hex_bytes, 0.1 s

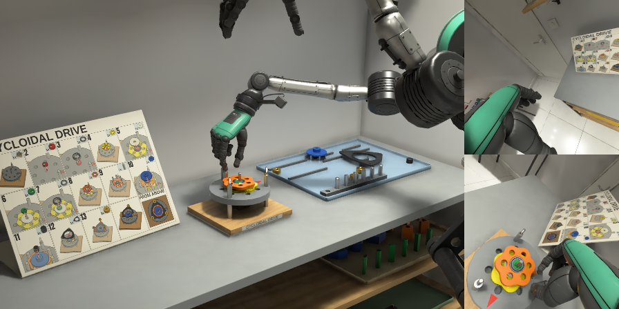R -3 647 1738, -1 100 0, -75 -1 -67, 12, tips 15 28 124, 15 66 126, 6 43 74, -10 40 65, -21 39 59. L 51 207 1198, 0 100 0, 100 0 3, 96, tips 15 12 123, 21 -106 124, 4 -106 125, -13 -107 122, -28 -104 102. Base. Camera 1572, 0 34 94, 100 0 0

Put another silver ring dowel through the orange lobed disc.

85570C7CB7FA803885DF7800800800800800800800800800800800800800800800800800800800800800000800800800800800800800800800800800800800800800800800800
